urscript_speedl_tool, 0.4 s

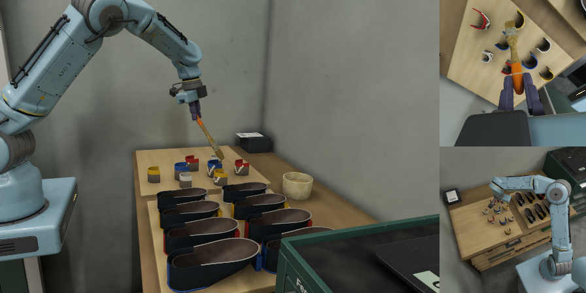R -69 182 1000, 19 98 0, -41 8 -91, 16. Camera 416, 1 28 96, 100 -3 0

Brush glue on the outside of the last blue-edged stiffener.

speedl(in_tool([-0.259, -0.006, -0.050, -0.02, -0.03, 0.80]), a=5)
rq_move(255)
